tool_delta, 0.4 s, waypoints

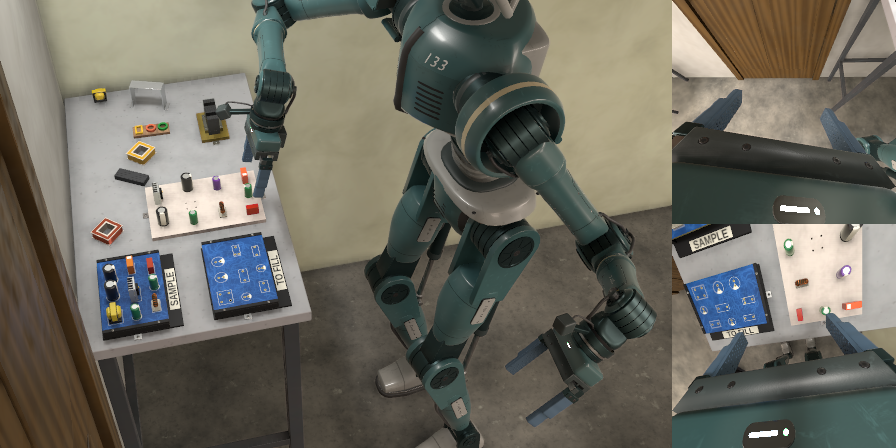R -165 1337 1395, -24 96 -16, -25 9 96, 110. L 306 1283 837, -71 66 -25, -12 23 97, 110. Base. Camera 2300, 0 73 68, 100 0 0

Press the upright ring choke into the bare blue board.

R514516498490508498500 L500500500 B500500500
